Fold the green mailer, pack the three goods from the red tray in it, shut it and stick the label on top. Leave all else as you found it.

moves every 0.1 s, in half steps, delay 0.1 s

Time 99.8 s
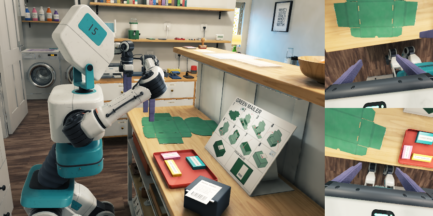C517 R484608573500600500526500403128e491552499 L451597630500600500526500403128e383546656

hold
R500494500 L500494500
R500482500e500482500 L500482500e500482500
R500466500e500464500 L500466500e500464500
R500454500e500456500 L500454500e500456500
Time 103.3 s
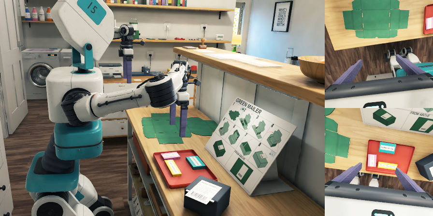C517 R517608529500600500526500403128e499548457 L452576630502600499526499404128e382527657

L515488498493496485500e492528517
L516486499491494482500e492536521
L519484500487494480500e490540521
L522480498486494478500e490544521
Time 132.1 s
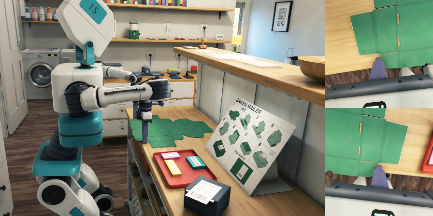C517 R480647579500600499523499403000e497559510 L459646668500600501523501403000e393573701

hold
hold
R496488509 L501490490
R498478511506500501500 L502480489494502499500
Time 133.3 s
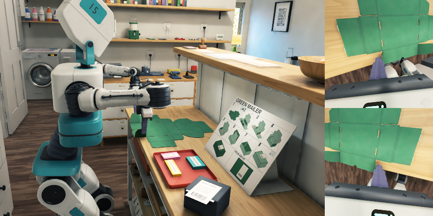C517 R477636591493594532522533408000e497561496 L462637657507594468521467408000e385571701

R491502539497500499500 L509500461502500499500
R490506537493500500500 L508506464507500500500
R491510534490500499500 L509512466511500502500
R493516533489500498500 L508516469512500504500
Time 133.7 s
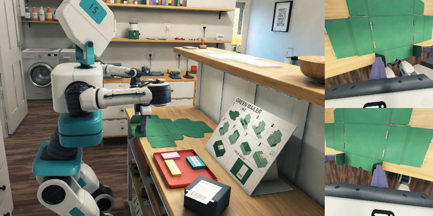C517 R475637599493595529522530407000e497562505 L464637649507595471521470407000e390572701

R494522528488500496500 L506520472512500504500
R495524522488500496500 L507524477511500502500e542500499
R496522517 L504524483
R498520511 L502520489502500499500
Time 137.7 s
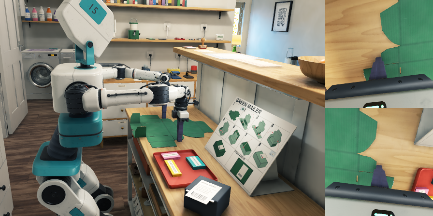C517 R525647589500600500522500402000e496567521 L505647678500600500522500403000e431575691

R496492509 L504494491499502498500
R496486509 L504486491e498490501
R495480510 L502480489e504486500
R496478512 L503478486
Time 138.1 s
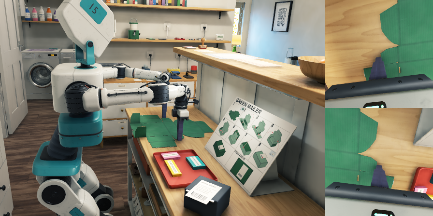C517 R525645589500600499522499402000e496566522 L505645678500600501522501403000e431575691

R496480509 L502480489
R499490503 L502492499
R498506494 L500508504
R501522490 L498522508
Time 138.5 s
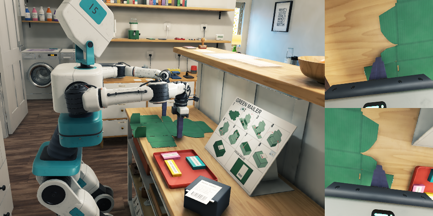C517 R525642590500600500522500402000e496564522 L505642678500600501522501402000e431573691

R502528492 L498526508
R501520497 L499520506
R501508502 L502508499
R500502507 L502502492
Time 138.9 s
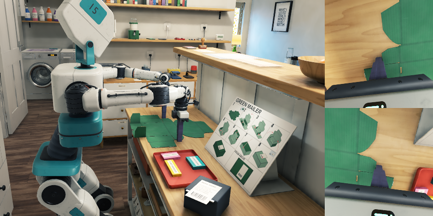C517 R525647589500600500522500402000e496567520 L505647679500600500522500402000e430575692

R497500514 L503502486
R498498511 L504498488
R496492509 L504494491
R496484509 L502486489
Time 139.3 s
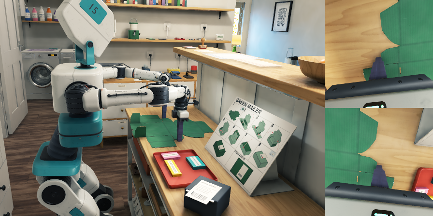C517 R525647589500600499522499402000e496567522 L505646678500600501522501403000e431575691

R496478512e497482499 L504476488494500499500
R495474515514500503500 L505472485486500497500
R495470518525500505500 L505470482475500495500
R493470526533498507500 L506472472467500493500
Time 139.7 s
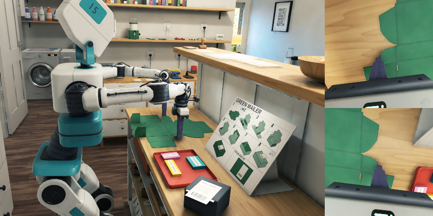C517 R525642590499600505521505402000e496565520 L505642677501600495522495403000e430573692

R490474537537498510500 L508474464464502492500
R487482546534498509500 L511484455467502493500
R486494552529500508500 L513496446471500492500
R490496547518500505500 L511498455482498495500
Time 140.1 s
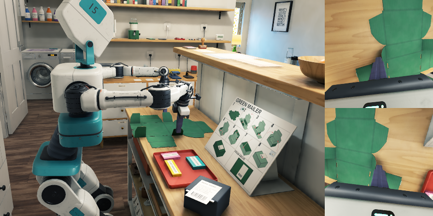C517 R523637598494596528521529407000e498567510 L507637669506596472521471407000e428574693

R489496543 L509496459494500499500
R490500540497500499500 L509500461503500501500
R492506536492500498500e492486550 L508506464507500503500
R493512533491500496500e492488558 L508512464509500504500
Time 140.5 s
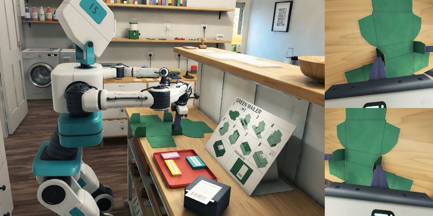C517 R521636607493595531520532408000e497569515 L509636661508595469521468408000e429576692

R493516533488500496500e486498556 L508516469511500502500
R494520528488500496500 L506520472513500501500
R493524523489500498500 L505522478513500501500
R496524517492500498500 L505524482508500502500
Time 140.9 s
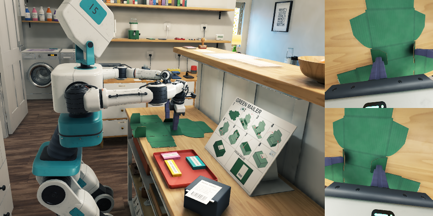C517 R519640614495597522521523405000e495568528 L510640654506597478521477405000e434576690

R499522513 L504522488
R500514507 L501514494
hold
R502482492 L497484507
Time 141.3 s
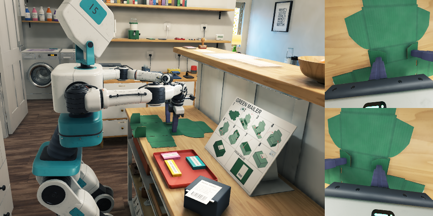C517 R519644616495598520521520404000e493570534 L511644652505598480522480405000e436577688

R505464482 L495464518
R507456467 L493454533e489476509
R509460454 L490458547e481478512
R514470441497500499500 L487470561503500501500e480484513
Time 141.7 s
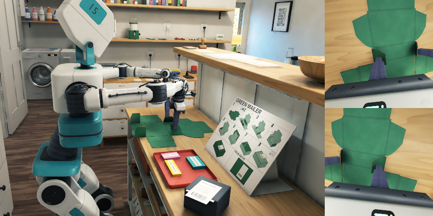C517 R520637610496598520521520404000e494567529 L510636657505598480522479405000e434574690

R514482436494500499500 L485484562507500503500
R509494459 L491494541
R503496486
R499500498498500501500
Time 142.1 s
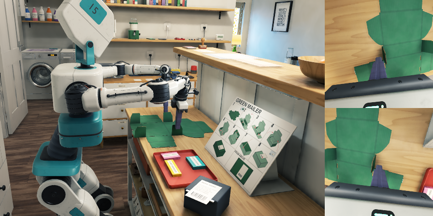C517 R522633600496598518521518404000e496563519 L507633667504598483522482404000e431572692

hold
hold
R474506462494500499540 L459506521506500501540
R445512426492500498540e506480425 L416512544508500502540
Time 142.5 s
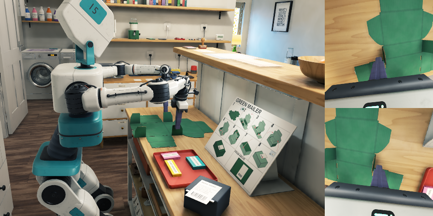C517 R522633599496598517521517404000e496563519 L506633668504599483522483404000e431572692

R434512412492500498540e502478411 L400512552508500502540
R437516412492500498540e499488420 L405516551508502502540
R451534415493500500540e496498427 L420534553507502503537
R465546423494500502529e496512441 L438544551504500502500
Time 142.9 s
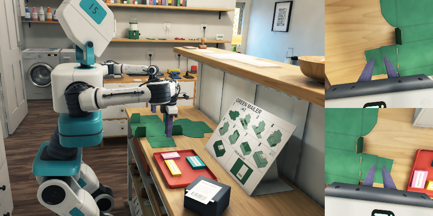C517 R508637580499599511522511403036e497560501 L485637679503599490521490403048e412572699

R482534452e497514466 L464532533
hold
L500502500
hold
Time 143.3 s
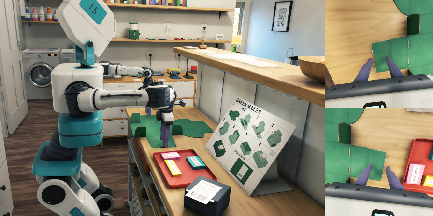C517 R505643572498600509522509403054e496561493 L479642685502600491522491403053e403573700

L500500500
hold
R498502501 L500502500
R497510502 L503510498
R495520503 L504518495
R497518507 L505516492500502500500
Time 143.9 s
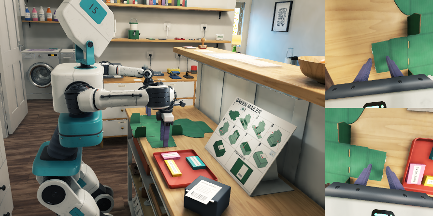C517 R504643572498600509522509403054e496562493 L479644685502600491522491403053e403573700

R498510508 L502510492
R499504510 L502504489
R498502511 L504500483
R498502508500502500500 L503492486492500498500
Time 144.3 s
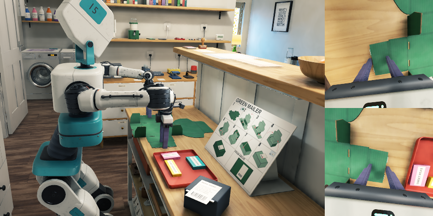C517 R504646574498600508522509403055e497563495 L480646683502600491521491403053e405573700

L502480492481500496500
L502466489470500493500
L505456485464500492500
L507452477464500492500
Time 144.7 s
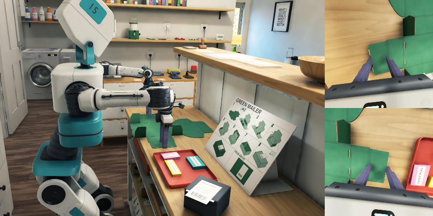C517 R504646574498600507521507402055e497563496 L480642682504598480521480404055e402573701

L507452470471502492500
L509460461
L509476459500502500500
L508508464517500504500
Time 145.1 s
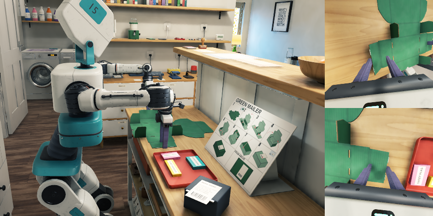C517 R504646574498600507521507402055e497563496 L481632678509593463520462410055e400572701

L507542474528500506500
L505562478530502509500
L505564485529502508500
L501546494528500506500
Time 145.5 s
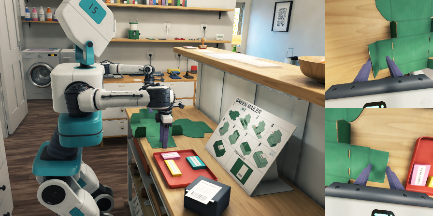C517 R504646574498600507521507402055e497563496 L482637673503598482521482404054e406573700

L500538496524500504500e527502494
L501524497515500502500e515494498
Le506498498
hold
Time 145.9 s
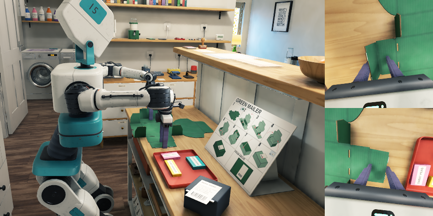C517 R504646574498600507521507402055e497563496 L482645672500600500521500402054e412573699

hold
L502500499498500501460
L502500499500500500460
L502502499500500500460
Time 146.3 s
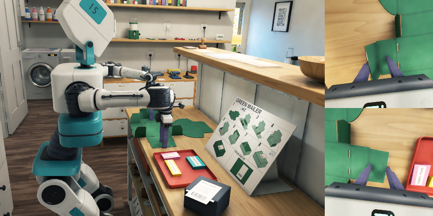C517 R504646574498600507521508402055e497563496 L482645672500600500522500402054e412573699

L500502500
L500502500500500500460
L500500500500500500475
hold
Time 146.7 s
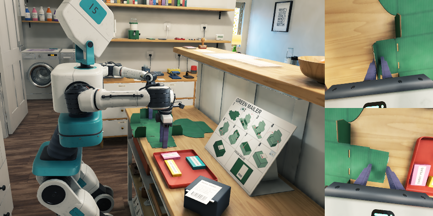C517 R504646574498600507521508402055e497563496 L482645672500600500521500402014e412573699

hold
hold
R499500506
hold
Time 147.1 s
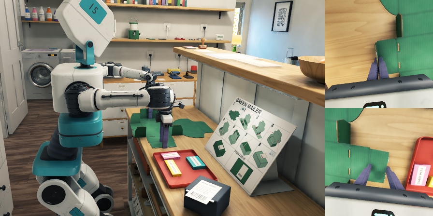C517 R504646574498600507521507402055e497563496 L482645673500600500522500402004e412573699

hold
hold
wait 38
R497500507
R498498508504500500500
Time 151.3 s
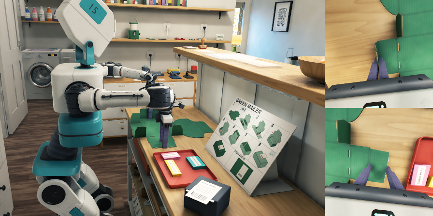C517 R504646574498600507521507402055e497563496 L482645673500600501522501402004e412573699

R498490508513500501500
R496478509522500505500
R496464512531500508500
R495456515536498508500
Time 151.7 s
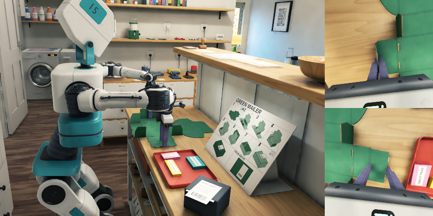C517 R504643574496599517520517404056e496564491 L482645673500600501522501402004e412573699

R495450522535498506500
R492452529530500507500e488502463
R490460537517500504500
R491476541500500500500
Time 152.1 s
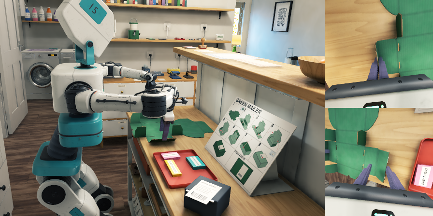C517 R503633578492593537519538409055e493565480 L482645673500600501522501402004e412573699

R492508536483500496500
R495540525472500494500
R494562520468500494500
R493574523472500494500
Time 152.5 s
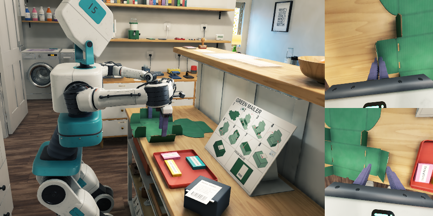C517 R502633581497598519520519404058e496560492 L482645674500600502522502402003e412573699

R491574530481498496500
R489560535489498498500
R486536537503500501500
R494514520507500500500
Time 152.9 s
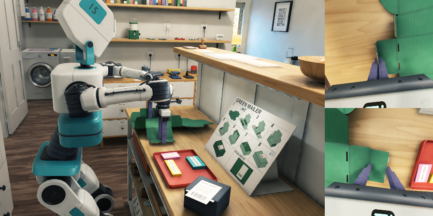C517 R501645583500600497521497402055e497560511 L482645673500600502521502402002e412573699

R500500504
hold
hold
hold
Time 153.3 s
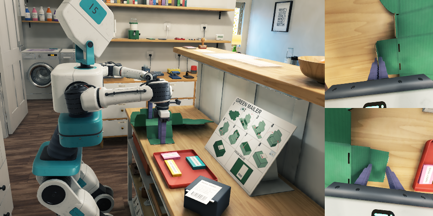C517 R501645584500600499521499402053e497562512 L482645673500600500522500402002e412573699

R499492503514500503500e501496468
R500482504525500505500e501496442
R501472502531500508500
R500464504534498509500
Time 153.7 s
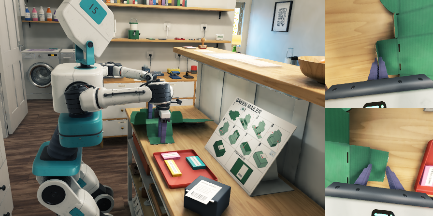C517 R501643585498599511521512403053e497561505 L482645672500600500522500402002e412573699

R499460506530500507500
R499458506528500506500 L500502500
R498460508523500507500
R499464510518500505500
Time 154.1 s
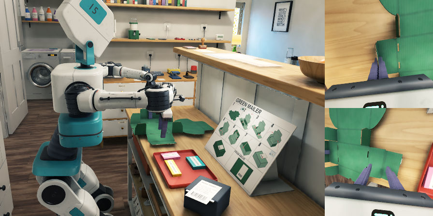C517 R501634586493594534520535408054e496563490 L482645672500600500522500402002e412573699

R497470514509500504500
R496480512503500501500
R498490508
R499496503
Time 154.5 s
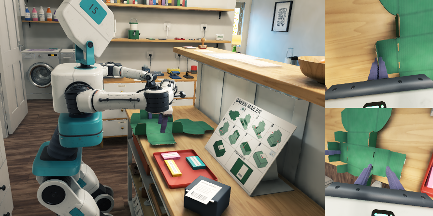C517 R501628588491591540519541411054e495563487 L482645672500600500522499402002e412573699

hold
hold
hold
R508514469494500499500
R516526435488500496500e490494466
